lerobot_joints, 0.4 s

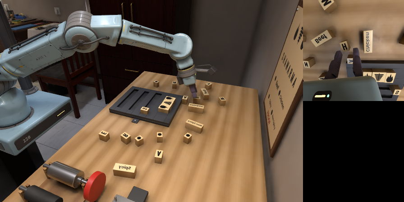R joints -15 61 25 52 -52 62 -164, 750 297 56, 35 5 -93, 15 -99 1, 29. Torso joints 448. Base. Camera 843 -388 449, -32 78 -54, 93 37 -1
{"j1.pos": -15.2, "j2.pos": 60.9, "j3.pos": 25.1, "j4.pos": 51.8, "j5.pos": -52.0, "j6.pos": 62.2, "j7.pos": -164.0, "grip.pos": 40, "t1.pos": 448.1, "forward.pos": 0.0, "left.pos": 0.0, "turn_left.pos": 0.0}

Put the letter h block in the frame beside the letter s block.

{"j1.pos": -15.4, "j2.pos": 62.8, "j3.pos": 26.8, "j4.pos": 49.0, "j5.pos": -51.8, "j6.pos": 61.3, "j7.pos": -169.1, "grip.pos": 40, "t1.pos": 448.1, "forward.pos": -0.1, "left.pos": 0.0, "turn_left.pos": 0.0}
